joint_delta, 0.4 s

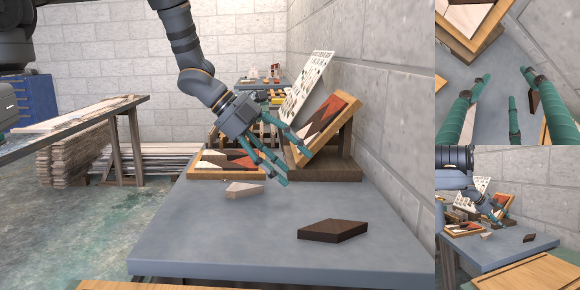R joints 23 -60 66 93 -107 47 -131, 709 79 75, 64 -32 -70, 62 -32 72, 81. Torso joints 862. Base. Camera 385 -559 338, 22 93 -28, 97 -25 -4

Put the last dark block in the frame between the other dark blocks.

R624475489544395479560500 B500500500
